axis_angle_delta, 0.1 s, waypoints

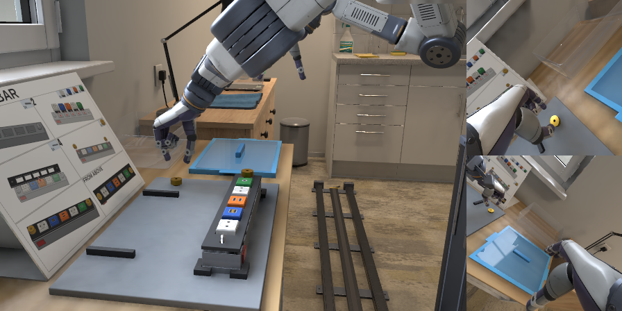R 309 -410 236, 0 0 -100, 100 0 0, 96, tips 15 -12 123, 21 106 124, 4 106 125, -13 107 122, -28 104 102. L 533 -112 80, 0 0 -100, -96 28 0, 21, tips 15 -22 124, 15 -72 125, 6 -43 74, -10 -40 66, -21 -39 60. Base. Camera 275 823 368, 13 -95 -28, -99 -14 0

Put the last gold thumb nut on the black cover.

right position: -0.1 0.0 0.1
left position: 0.1 0.0 -0.3; rotation: -0.20 -0.97 0.10 0.3; gripper: 2.1; thumb: 0.0 0.0 0.0; index: 0.0 0.0 0.0; middle: 0.0 0.0 0.0; ring: 0.0 0.0 -0.1; little: -0.1 0.0 0.0
base: 0.0 0.0 -0.1
